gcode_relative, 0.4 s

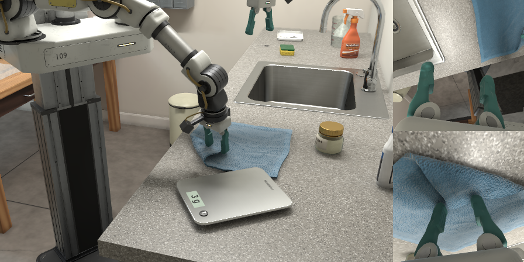R 496 150 26, -8 19 -98, -99 -15 5, 38. L 387 407 280, 0 0 -100, 0 -100 0, 72. Camera 1234 -520 538, -70 57 -43, 63 78 0

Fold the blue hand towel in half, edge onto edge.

T1 G91 G1 X-3.9 Y-0.2 Z-2.3 A-0.1 B0.1 C0.1 S22.0
